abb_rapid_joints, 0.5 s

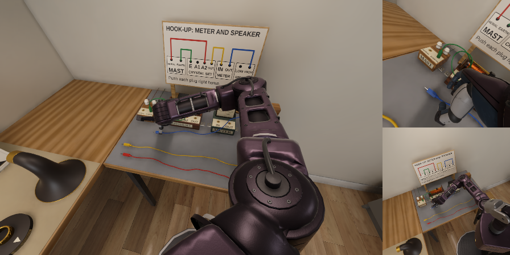R joints 73 62 -93 111 39 -75 112, 506 -280 56, 11 17 -98, 68 -73 -5, 20, tips 14 16 91, 14 62 91, 6 37 62, -8 34 55, -18 32 50. Torso joints 643. Base. Head -46 49. Camera 105 -59 559, 46 -47 -75, -72 -70 0
MoveAbsJ [73.4,62.4,-93.3,111.5,38.9,-74.8,111.9], vmax, fine, tool0;
g_MoveTo 20.5;
Set_thumb [13.6,16.4,90.5];
Set_index [13.7,61.9,91.5];
Set_middle [5.6,37.0,62.3];
Set_ring [-8.4,34.0,55.5];
Set_little [-17.7,32.4,49.5];
Set_torso [643.0];
Set_base [0.0,0.0,0.0];
Set_head [-45.8,48.7];

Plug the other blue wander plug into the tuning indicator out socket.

MoveAbsJ [70.8,62.0,-92.3,112.2,36.3,-76.7,121.1], vmax, fine, tool0;
g_MoveTo 20.1;
Set_thumb [13.4,16.3,90.4];
Set_index [13.0,61.9,91.3];
Set_middle [5.7,37.1,62.4];
Set_ring [-8.4,34.0,55.6];
Set_little [-17.4,32.4,49.5];
Set_base [0.1,-0.2,0.0];
